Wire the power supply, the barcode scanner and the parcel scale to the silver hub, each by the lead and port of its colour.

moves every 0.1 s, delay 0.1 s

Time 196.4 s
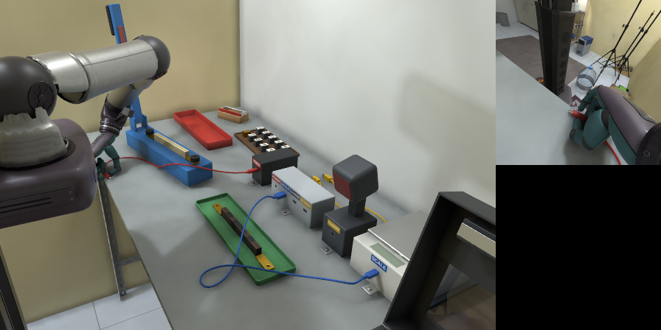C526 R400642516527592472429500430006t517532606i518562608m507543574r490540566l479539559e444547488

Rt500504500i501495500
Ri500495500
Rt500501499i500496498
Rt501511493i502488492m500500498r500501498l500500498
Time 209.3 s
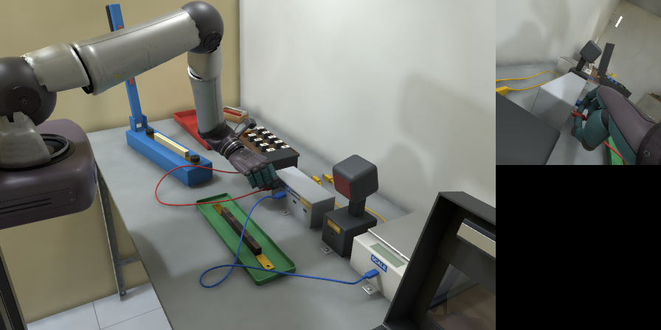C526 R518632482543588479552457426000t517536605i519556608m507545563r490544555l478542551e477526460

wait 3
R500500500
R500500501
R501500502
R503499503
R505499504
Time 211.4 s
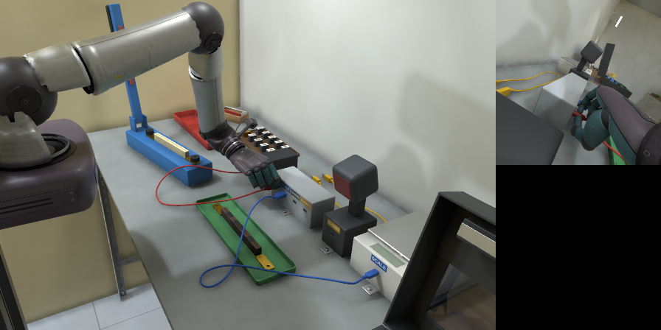C526 R519633483543588479551457426000t518537605i519556608m507545563r490544555l478542551e477527460

R504499503
hold
R502499501
R500500500
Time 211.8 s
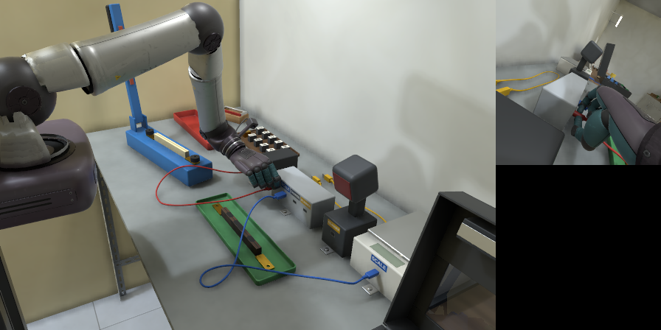C526 R519633483543588479551457426000t518537605i519556608m507545563r490544555l478542551e477527460

hold
hold
hold
Rt501512493i502487492
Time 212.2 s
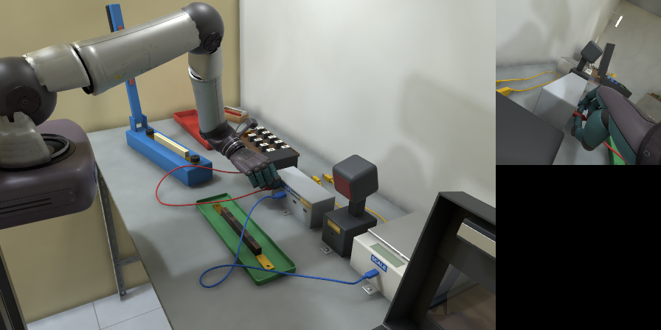C526 R519633483543588479551457426000t518537605i519556608m507545563r490544555l478542551e477527460

Rt499500500i500499500
R500499500t499498500i499502500
Rt500495501i498503499
Rt500491501i498509499m500499503r500499502l500499501
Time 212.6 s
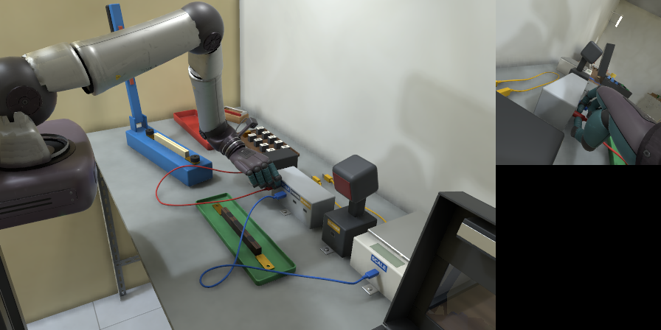C526 R519632484543588479551457426005t518533606i519560608m507545563r490544556l478542551e477527460

Ri498509499m500499507r500497504l501497503
Rt500497500i499506500m500498507r500498506l501498505
Ri500501500m500499507r500499504
Rm500500505l500500502
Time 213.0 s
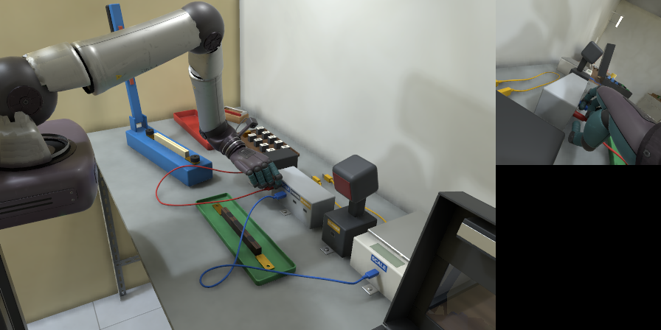C526 R519632483543588479552457426012t518528606i517567608m507543572r490541561l479539556e477527460

R499499499i500499500r500500502l500500502
R499494498
R498488498r500500502
R497479497500499500500r500500502l500500502
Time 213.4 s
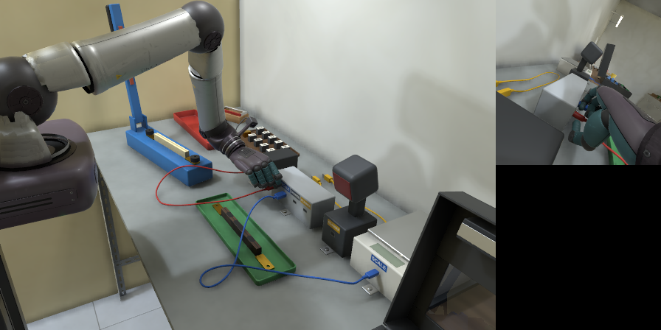C526 R519631483543588479552457426012t518528606i517566608m507544574r490541563l478539557e477525460

R496471496501498500500r500500502
R498465497502493501500
R503462498503488502500r500499501l501500501e499467483
R510463501504481504500r500499501
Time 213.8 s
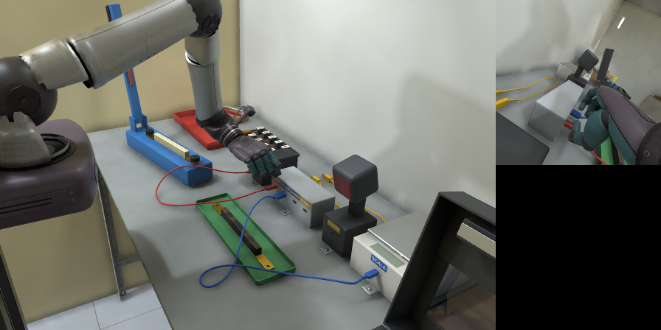C526 R518620483544588484557459429012t518528606i517566608m507544574r490541565l478539559e477515456

R519465504506474505500
R525470507507469506500
R529475509507466507500
R530481510507466508500
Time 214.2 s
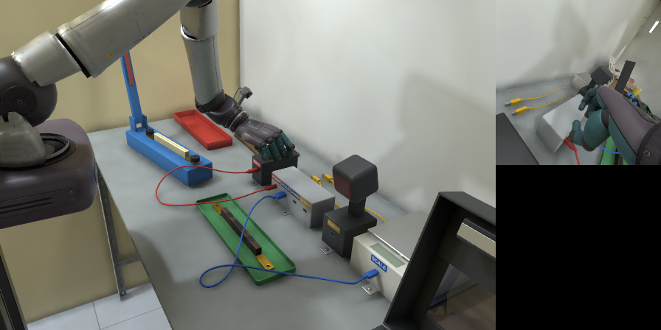C526 R527609487538592506582469452012t518528606i517566608m507544574r490540566l479539559e476500443

R531487510506465508500
R531493510505465509500
R531500510504465509500
R532507511504466510500
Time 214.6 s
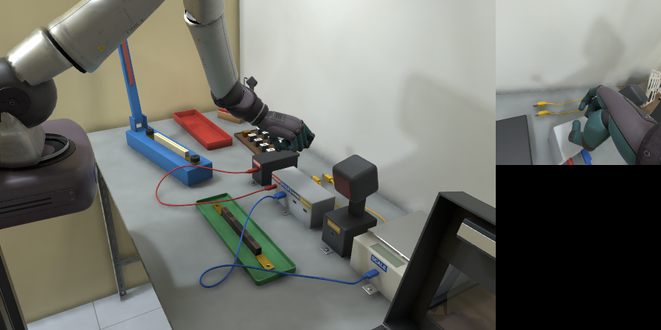C526 R535607491525594521596479482012t518528606i517566608m507544574r490540566l479539559e477494429

R532517511503466510500
R532527511502466510500
R532538511501466510500
R530543510501468509500
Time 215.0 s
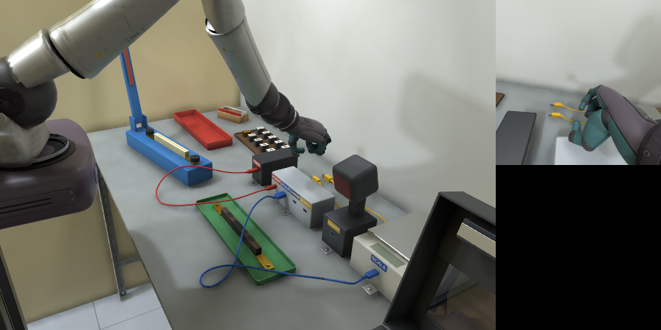C526 R546616497501596529597492525012t518528606i517566608m507544574r490540566l479539559e484501422

R527543510501471508500
R522537508500477507500
R516528506500483505500
R509518504500489503500
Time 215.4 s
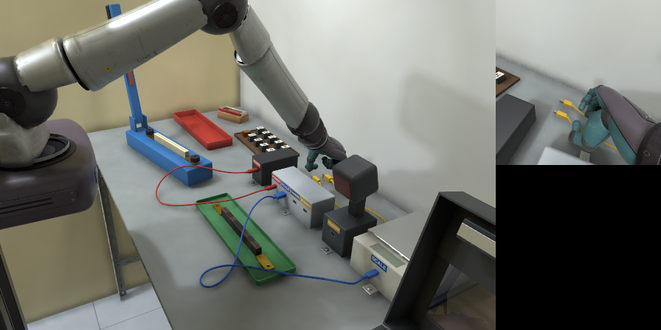C526 R553627500486595527588499548012t518528606i517566608m507544574r490540566l479539559e489514428

hold
hold
hold
hold
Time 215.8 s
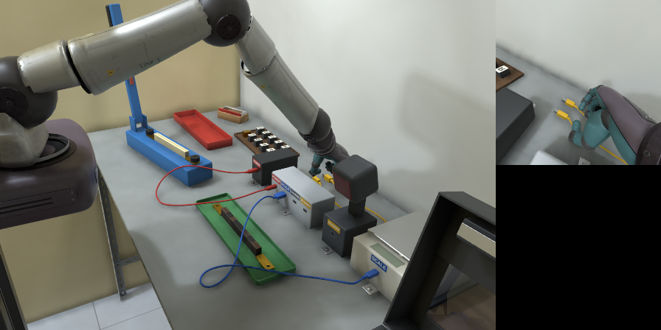C526 R554629500484595526586500552012t518528606i517566608m507544574r490540566l479539559e490517429

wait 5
R498501497
hold
hold
hold
Rm499495502
Rm499499507
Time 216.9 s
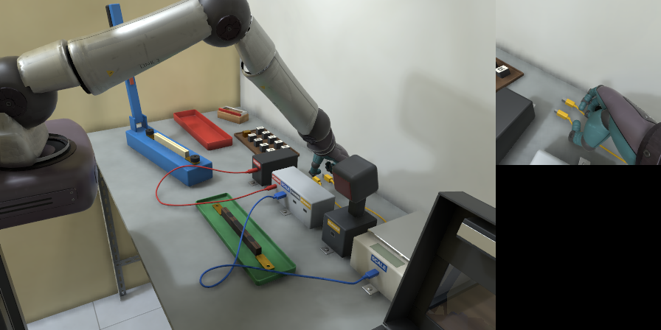C526 R554629500484595526586500552011t518528606i517566608m506541575r490540566l479539559e490517428

Rm499504511
Rm499505511
Rm499506511
Rm499507511
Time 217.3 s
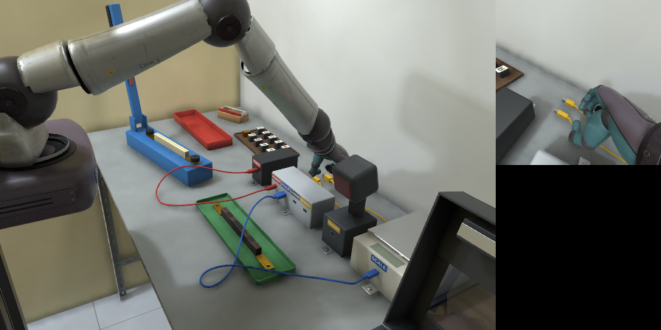C526 R554629500484595526586500552013t518528606i518567608m505546589r490540566l479539559e490517428

Rm500508511
Rm500509510
Rm500510510
Rm500508509
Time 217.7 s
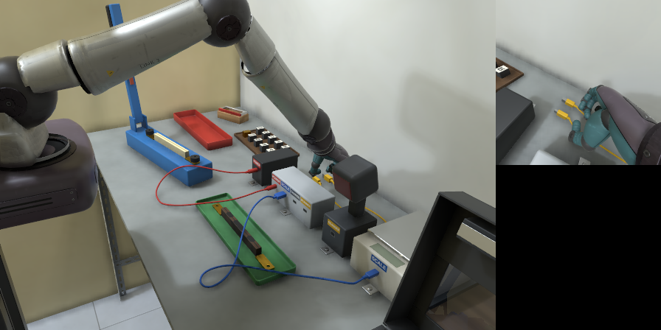C526 R554629500484595526586500552018t518528606i518567608m505554600r490540566l479539559e490517428

Rm500506507
Rm500504506
Rm500504506
Rm500504506
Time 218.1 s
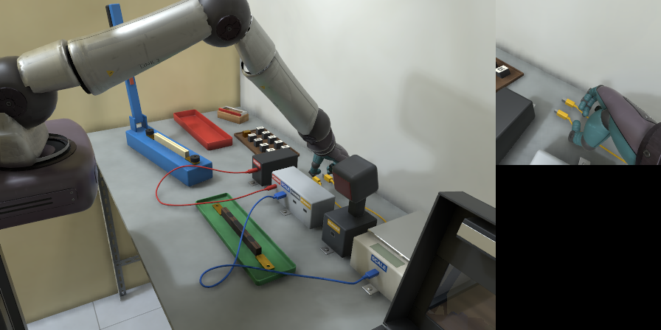C526 R554629500484595526586500552020t518528606i518567608m505559608r490540566l479539559e490517428

R497502501499501502500m500504506
R494502506497502506500m500504505
R491503514495504510500m500504505
R488503521493505514500m500504505
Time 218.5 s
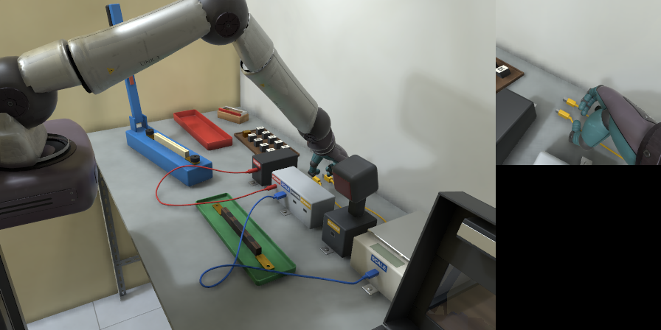C526 R553630502479595524586506550022t518528606i518566608m504564615r490540566l479539559e487517436

R489506521493506513500m500504505
R491511515494504510500m500505505
R493514506m500505504e490526532
R492515499m500505504e496521518
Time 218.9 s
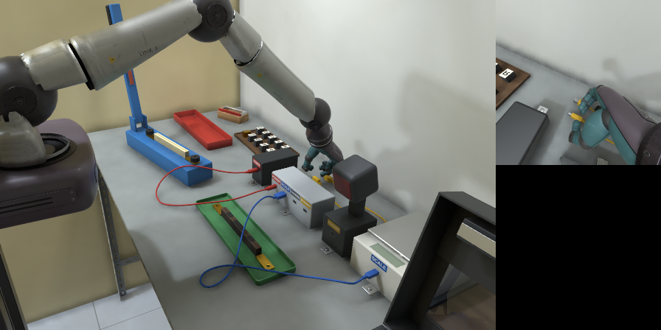C526 R549633508469593519587520545025t518528606i518566608m504569622r490540566l479539559e482520451

R490511495m500504503
R487507493m500503503
Rm501503502
R497501497m501501501
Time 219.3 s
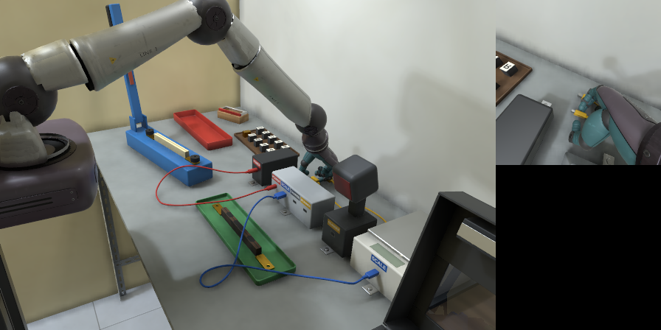C526 R546635507469593519587520545027t518528606i518566608m503574625r490540566l479539559e481520451

R506501501m501501500
R513501504m501501500
R518500506m501503500
R518500506m501504501
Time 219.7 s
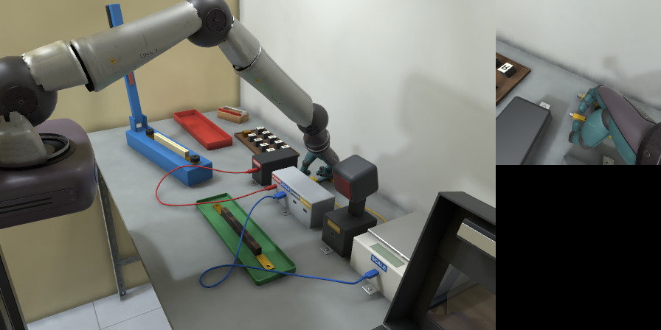C526 R550635509469593519587521545027t518528606i518566608m504573625r490540566l479539559e482523453

R515495504m501505501
R509487500501499499500m501505501
R503482492503496496500m501504501
R497483481506491491500m500499500
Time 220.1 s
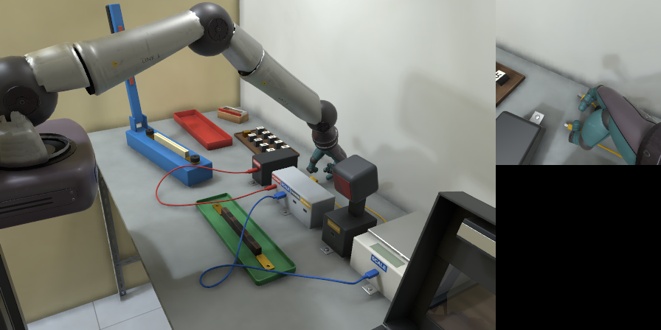C526 R554632510469593519587519546029t518528606i518566608m504578626r490540566l479539559e482525453

R494488474508488487500m500497500
R493492473509488487500m500497499
R494495480507490489500
R495497488
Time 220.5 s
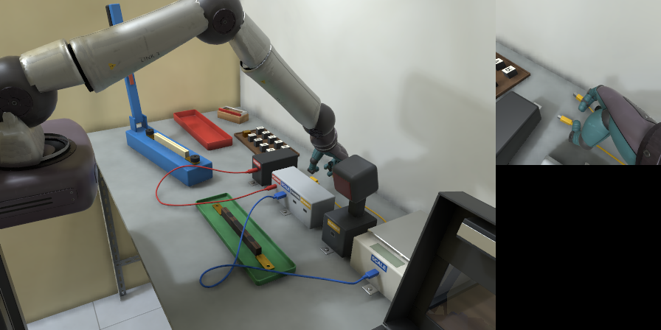C526 R553629503479595524582503558027t518528606i518566608m504575625r490540566l479539559e488518434

Rm500499500
hold
hold
hold
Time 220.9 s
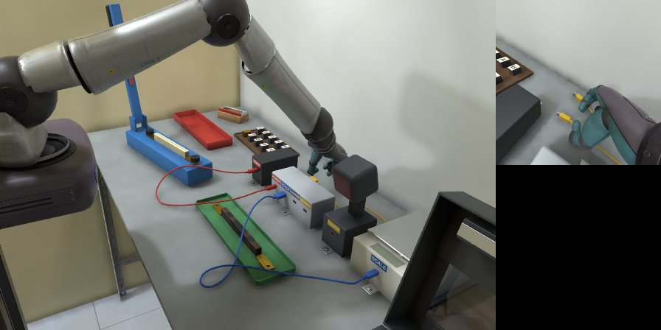C526 R552629502481595525580500560027t518528606i518566608m503574625r490540566l479539559e489517431

Rm501493500
Rm500488500
Rm501482493
Rm501483492
Rm501483491
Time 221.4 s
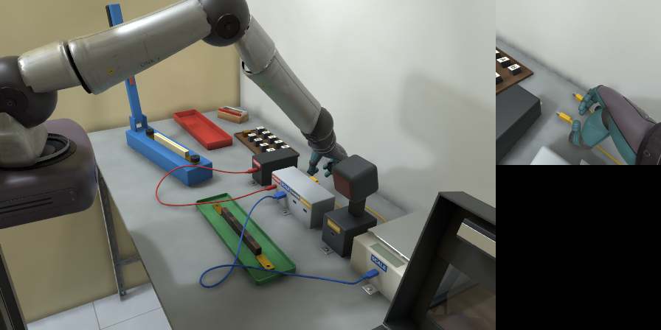C526 R552629502481595525580500560018t518528606i518565608m504557620r490540566l479539559e489517431

Rm501485490
Rm501486489
Rm501487488
Rm501490488
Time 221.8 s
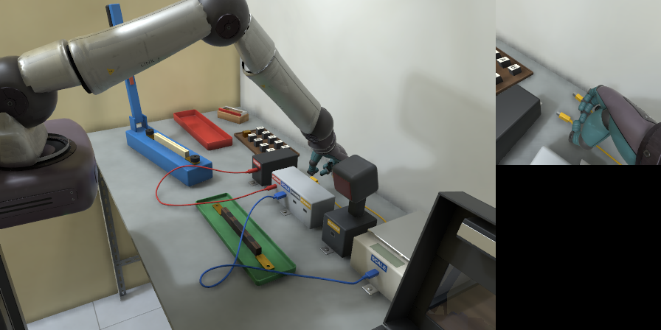C526 R552629502481595525580500560010t518528606i518566608m505540609r490540566l479539559e489517431

Rm500494490
Rm500497492
Rm500499493
Rm500500494
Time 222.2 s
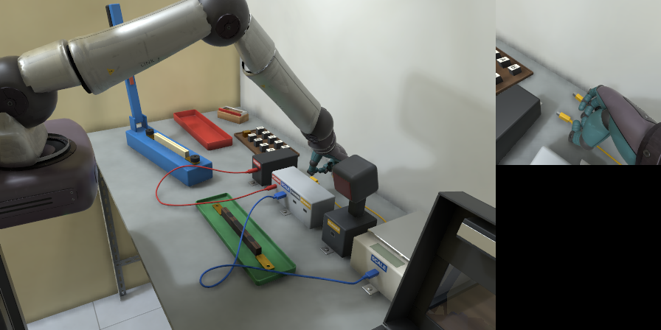C526 R552629502481595525580500560006t518528606i517566608m505532595r490540566l479539559e489517431

Rm500500494
R496504500499500501500m500501494
R492510504498501504500
R487516508497502506500
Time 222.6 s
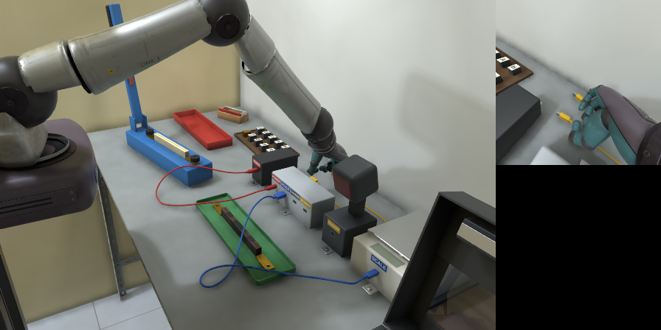C526 R552629502481595524580501560006t518528606i517566608m505533588r490540566l479539559e489518433

R484519510496502507500m500500499
R486519508496502506500
R490518504
R495514500
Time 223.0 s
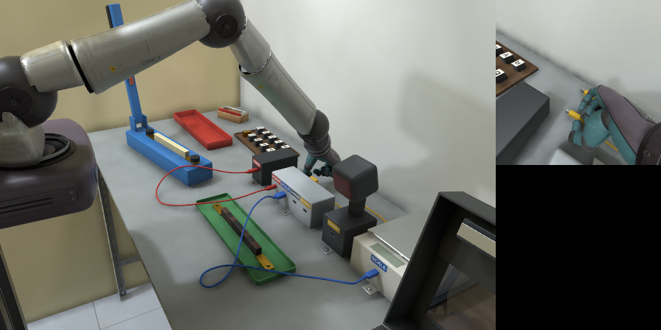C526 R547635506474594520581510558007t518528606i517566608m506533587r490540566l479539559e487521441

hold
R500504498
R501502499501500499500
R502502500502500498500
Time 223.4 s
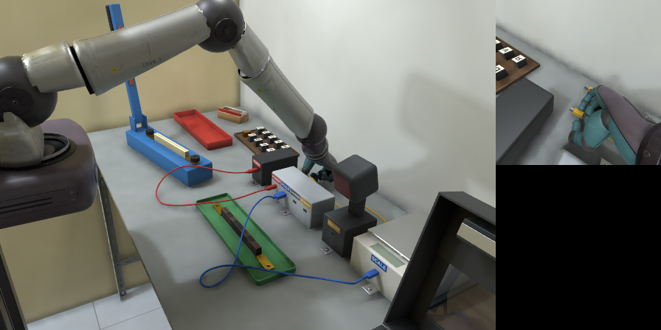C526 R547637506474594520581510558006t518528606i518565607m506533587r490540566l479539559e487522441

R503502500502500497500
R504503501502500497500
R504504501502500497500
R504505501502500497500
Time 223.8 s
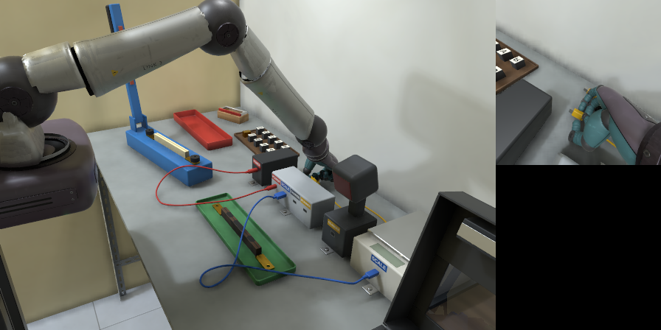C526 R549638507477595522581507558006t518528606i518565607m506533587r490540566l479539559e488524439

R503505500502500498500
R503504500502500498500
R503504500502500498500
R502505499502500498500
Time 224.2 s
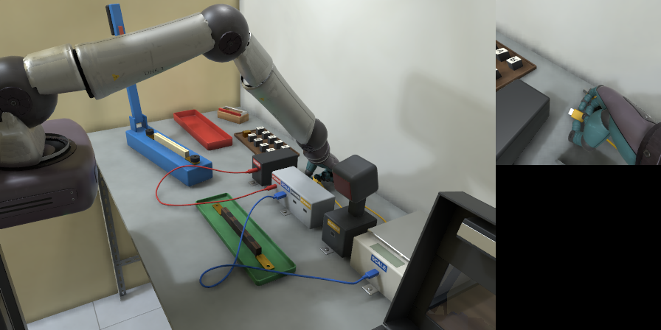C526 R550639508479595524581503558007t518528606i517566608m506533587r490540566l479539559e490527438

R501506499501500498500
R501505499501501498500
R501505499
hold
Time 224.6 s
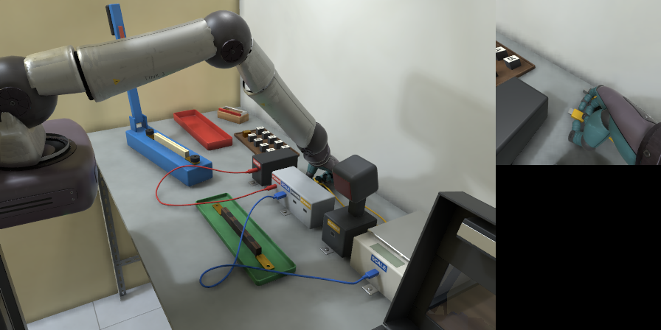C526 R551641509481595525581501558006t518528606i517566608m506533586r490540566l479539559e491529436

Rm500501502
Rm500502503
Rm500503505
Rm500503506
Rm500503507
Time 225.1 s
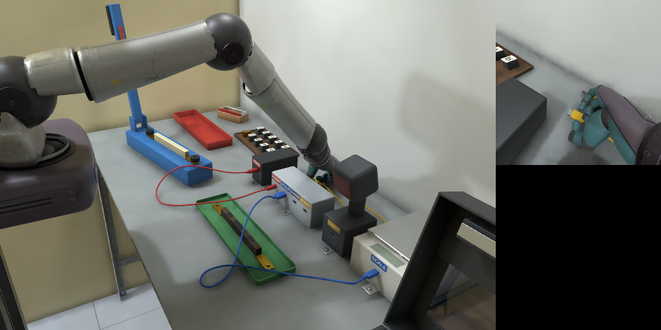C526 R552641509482595525582500558007t518528606i517566608m506533586r490540566l479539559e491529436

hold
Rm500502504
R497504498m500501502
Rm501500500
R498504499m500500499
R499505499m500499498
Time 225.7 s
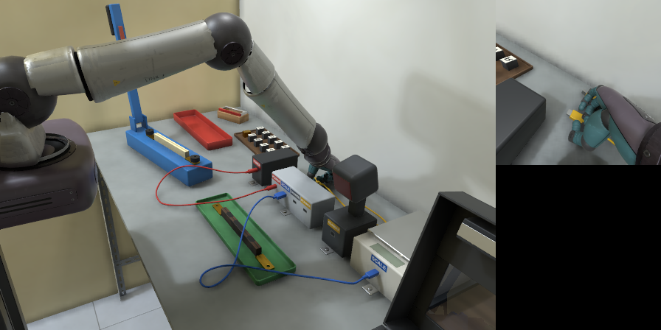C526 R552641509482595525582500558007t518528606i517566608m506533586r490540566l479539559e491529437

R499505499m499500498
R498505499m499500500
R498505498m499501503
Rm499502506
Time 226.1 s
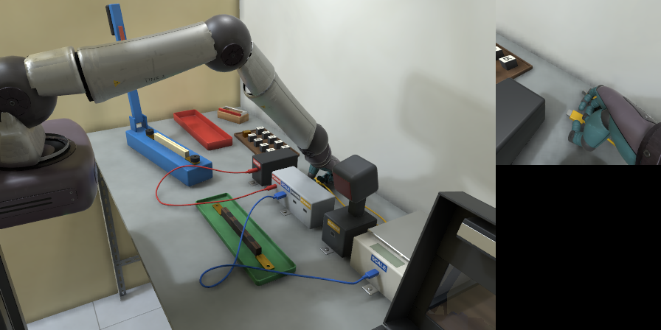C526 R553642509482595525582500558006t518528606i517566608m505532584r490540566l479539559e491530437

R497505498m500503508
Rm501504510
Rm501505510
Rm501505509
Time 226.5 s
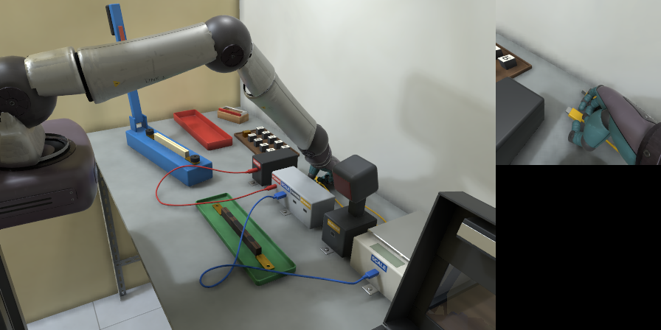C526 R553642509482595525582500558007t518528606i517566608m506533588r490540566l479539559e491530437

Rm500505507
Rm500504504
Rm499502500
R497503499501499500500m499498493
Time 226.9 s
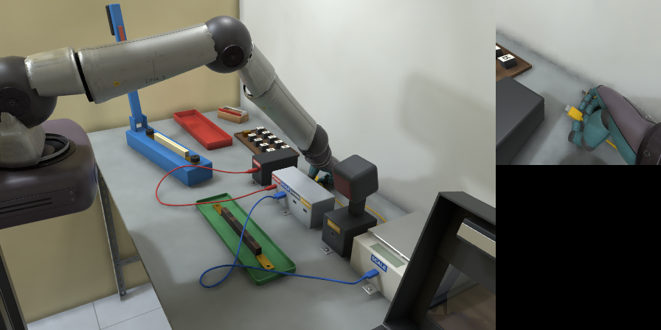C526 R553642509482595525582500558008t518528606i517566607m506537591r490540566l479539559e491530437

Rm498495488
R497503498m498494488
R497503498500500500500m499495493
Rm501500502
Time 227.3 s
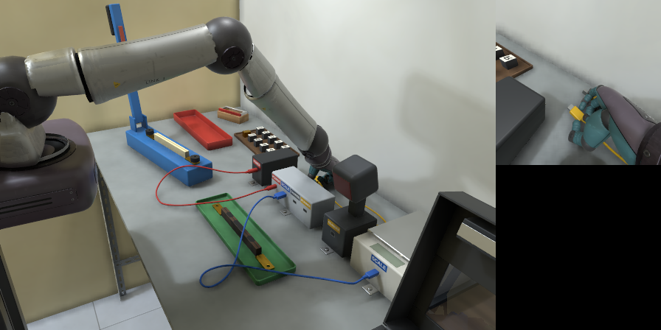C526 R553642509482595525581500558005t518528606i517566607m504531579r490540566l479539559e491531436

Rm502502507
hold
hold
hold
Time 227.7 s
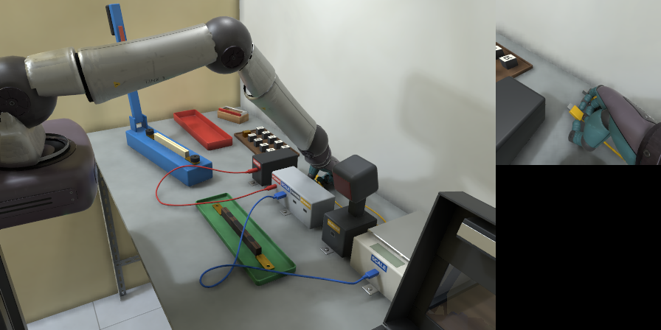C526 R553642509482595525581500558006t518528606i517566607m506532585r490540566l479539559e491531437

R497503498500508500500t500502500i500498500m500504498
R496503498500514501500t500505500i501495500m500511489
R496503498500514501500t500504501
R496503498500509500500t500503501i501496501
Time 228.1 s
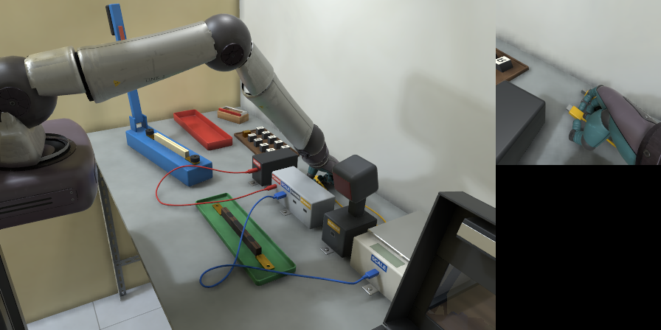C526 R553642510485595527587500549006t518531606i518563608m506541575r490540566l479539559e490529438

Rt500502499i500497498
R497503498t501511494i502488493m500500498r500500498l500500498
R497501497t503520489i504480487m500500497r500500497
R497497497t503522487i504479486m500500497l501500497
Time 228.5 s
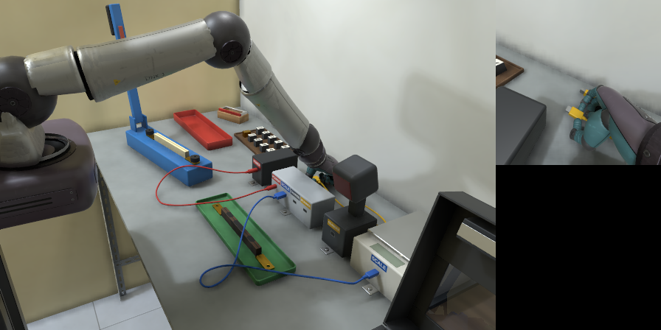C526 R552642510486595527589500546005t517532605i518562607m506543573r490540564l479539558e490529438

R497491497t504524486i505477485m500500497r500500497
R498483497t503521489i504480488m500500497r500500497l501501497
R499473497t503516492i503483491m500500497
R498467497t502512494i502487493m500500497r500500497l500500498
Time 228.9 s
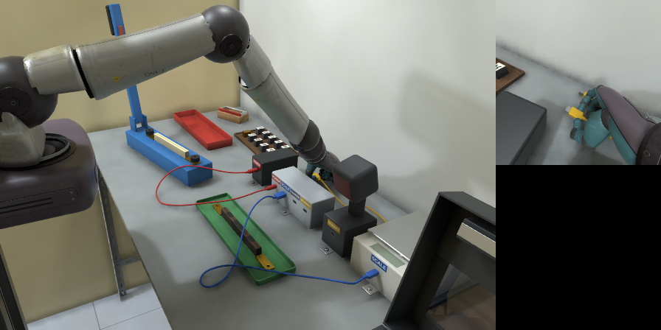C526 R552638510486595527589500546005t517532606i518561608m506543569r490540561l479540555e489524438

R499464498t502511494i503488493m500500497l500500498
R498468497m500500497r500501497l500500498
R499475497
R498483497m500501497l500501498
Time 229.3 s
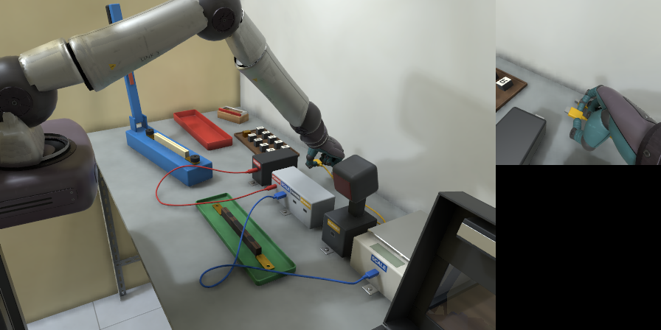C526 R552626510486595527589500546005t518533606i520561608m506543565r490541558l479540552e485515440

R499491497t501511495r499501499l500501499
R499496497
hold
Rm500501499r500501499l500501499
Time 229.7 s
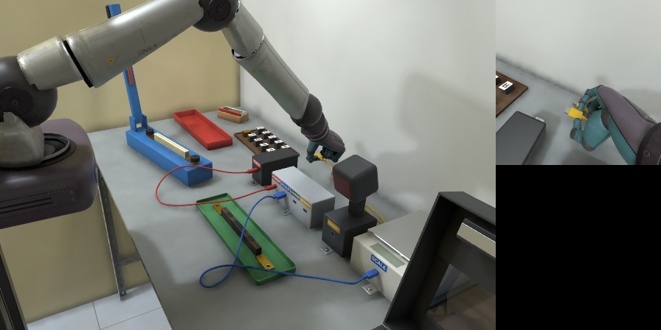C526 R552624510486595527589500546005t517533606i520561608m506544563r490542557l479541551e484513440

hold
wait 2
R497495496
R496489495501502500500
R494476493501503500500e486485515
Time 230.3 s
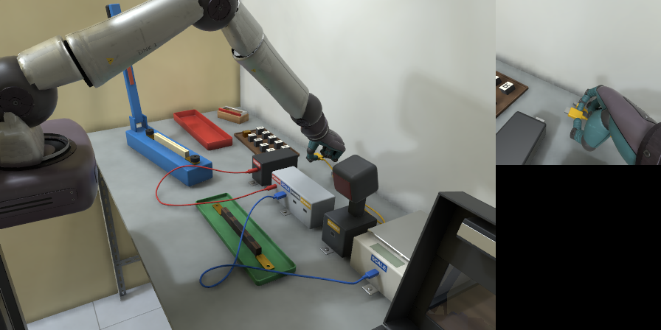C526 R552622509486595528589500545006t517533606i520561608m506545562r490542556l478542551e484511440

R492466490500505500500e480476517
R487458485500507500500e474466516
R482454480500509500500e470460511
R475458470500512501500
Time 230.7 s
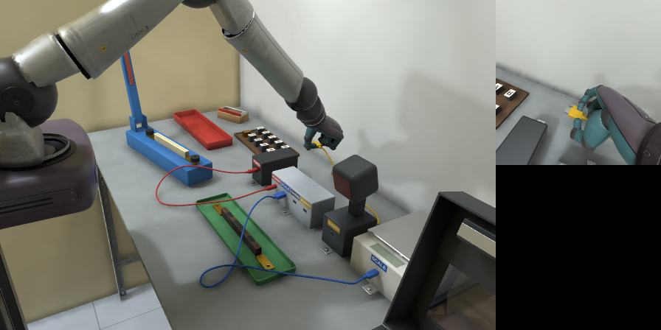C526 R549610506488595528592500539006t517533606i520561608m506545562r490542556l478542551e477499440

R468463463500514501500t503512494i500487492r500501500
R460472454500517501500t503515493i501485491
R455478449500519501500t503518490i502483489
R455485445500520501500t502520489i504481488
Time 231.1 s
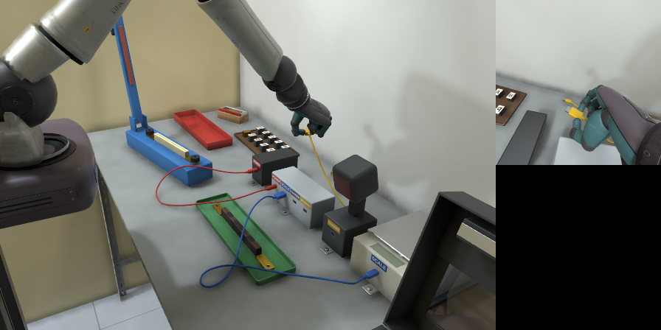C526 R538598494493595530598500522006t518533606i519561608m506545562r490543556l478542551e467483431

R457489446500522501500t503522486i504479485
R463495449500524501500t504524485i504477483
R469500452500527501500i504477483
R476507455500530501500
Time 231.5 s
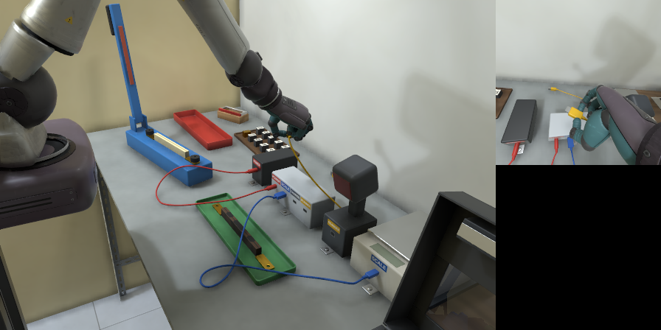C526 R526594477501595532600501495006t519533606i518561608m506545562r490543556l478542551e459473422

R482511456500533501500
R486514459500534501500
R488515459499535501500
R490517461499535501500
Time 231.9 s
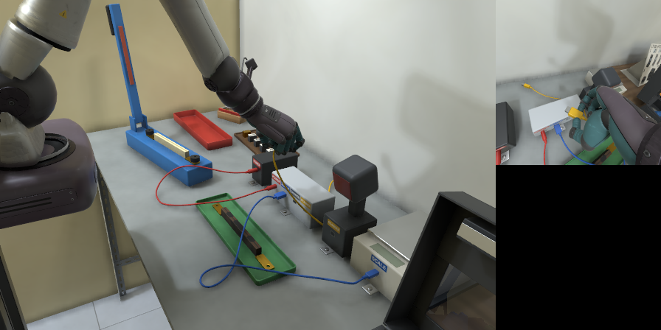C526 R521598464512595530591502458006t519533606i518561608m506545562r490543556l478542551e455472426

R491520463499534501500e516515515
R494527468500533500500
R498535473500531500500
R503544481500528500500t501521488i504480487r500500499
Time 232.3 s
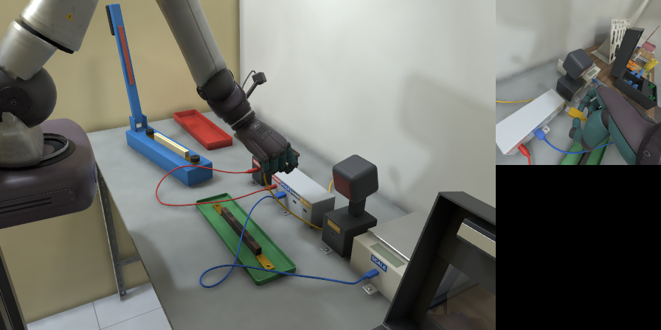C526 R519606453522595523568502427006t519533606i518561608m506545562r490543556l478542551e460477430

R507551488500524500500t501517491i503484490m500501499r499501498l500501499
R510553494500519500500t500512493i502488493
R512551498500514500500t500511494i502489494r500501499
R512544501500509500500l500500501
